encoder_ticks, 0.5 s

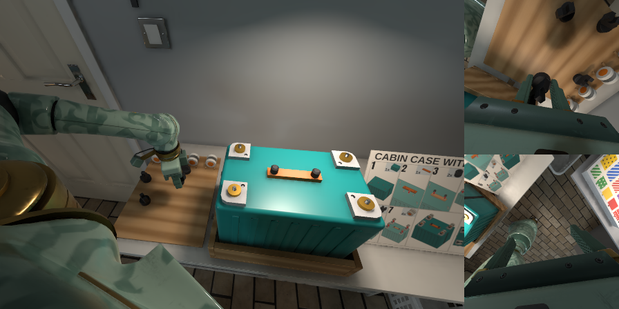R joints 117 -23 67 96 -2 159 28, 415 -390 500, 0 0 -100, 0 -100 0, 110. L joints 91 90 -109 123 98 -81 22, 329 421 131, 0 0 -100, 60 80 0, 34. Torso joints 307. Base. Head 38 45. Camera 143 50 625, 56 43 -71, 61 -79 0
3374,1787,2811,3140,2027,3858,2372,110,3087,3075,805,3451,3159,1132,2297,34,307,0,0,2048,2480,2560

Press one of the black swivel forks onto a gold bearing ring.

3374,1787,2811,3140,2027,3858,2371,110,3176,3042,942,3607,3386,875,2649,0,307,0,0,2048,2479,2560
